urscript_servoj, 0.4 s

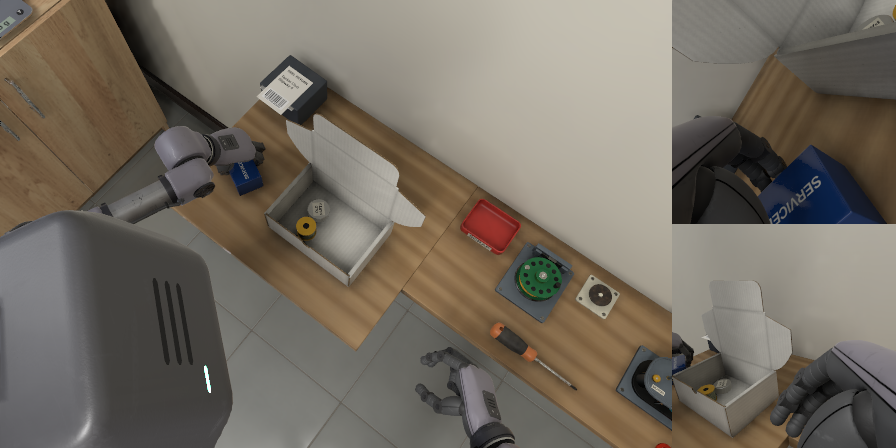R joints 7 14 113 68 -87 -4, 441 -132 212, -30 61 -74, 81 57 14, 30, tips 15 24 124, 22 69 125, 5 69 125, -11 40 66, -27 38 60. L joints -10 31 96 24 -47 -8, 434 469 43, 3 20 -98, -98 18 0, 55, tips 15 -12 124, 24 -82 125, 5 -82 125, -11 -40 63, -27 -38 57. Torso joints 556. Base. Camera 259 -103 1132, 23 28 -93, 80 -60 1
servoj([0.1188, 0.2392, 1.9718, 1.1928, -1.5216, -0.0615]) # right
rq_move(176) # right
set_thumb([0.015, 0.024, 0.124]) # right
set_index([0.022, 0.069, 0.125]) # right
set_middle([0.005, 0.069, 0.125]) # right
set_ring([-0.011, 0.040, 0.066]) # right
set_little([-0.027, 0.038, 0.060]) # right
servoj([-0.1775, 0.5446, 1.6702, 0.4198, -0.8153, -0.1450]) # left
rq_move(108) # left
set_thumb([0.015, -0.012, 0.124]) # left
set_index([0.024, -0.082, 0.125]) # left
set_middle([0.005, -0.082, 0.125]) # left
set_ring([-0.011, -0.040, 0.063]) # left
set_little([-0.027, -0.038, 0.057]) # left
set_torso([0.556])
set_base([0.000, 0.000, 0.0000])

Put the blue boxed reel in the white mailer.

servoj([0.1193, 0.2375, 1.9710, 1.1916, -1.5216, -0.0626]) # right
rq_move(177) # right
set_thumb([0.015, 0.025, 0.124]) # right
set_ring([-0.011, 0.040, 0.065]) # right
set_little([-0.027, 0.038, 0.059]) # right
servoj([-0.1982, 0.5970, 1.7531, 0.4379, -0.8668, -0.0974]) # left
rq_move(149) # left
set_thumb([0.016, -0.030, 0.122]) # left
set_index([0.023, -0.072, 0.124]) # left
set_middle([0.005, -0.071, 0.123]) # left
set_ring([-0.011, -0.040, 0.059]) # left
set_little([-0.027, -0.038, 0.054]) # left
set_base([0.000, 0.000, 0.0001])
